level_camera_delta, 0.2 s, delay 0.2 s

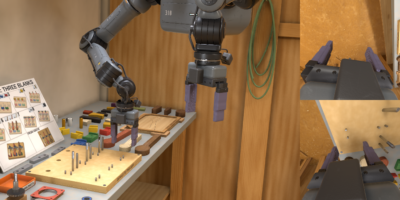R -79 508 1566, 0 100 0, -94 0 33, 70. L 149 262 1073, 0 100 0, -59 0 81, 94. Base. Camera 1456, 1 22 98, 100 -4 0

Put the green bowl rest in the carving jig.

R479487591500501500490 L500500501 B500500500
